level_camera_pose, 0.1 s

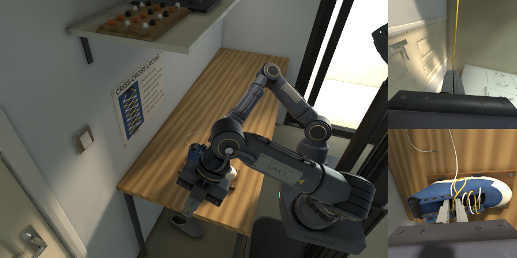R 98 898 872, -33 93 13, 87 36 -34, 13. L -11 559 344, -36 91 -19, 88 27 -38, 2. Base. Camera 1047, 0 65 76, 100 0 0
R525725468467593513587536466013 L497640336464591481588527462002 B500500500

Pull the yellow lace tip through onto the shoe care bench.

R525723468 L496632325452584475584536459003
